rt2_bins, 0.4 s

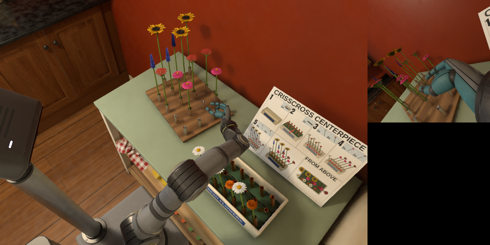R 557 195 219, -18 97 -18, 98 18 -4, 11, tips 12 22 105, 13 56 106, 5 37 62. Base. Camera 47 -222 1017, 38 44 -81, 75 -66 -1

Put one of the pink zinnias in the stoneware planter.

0 141 186 113 131 128 129 221 128 128 128 128 128 128 128 128 128 128 128 128
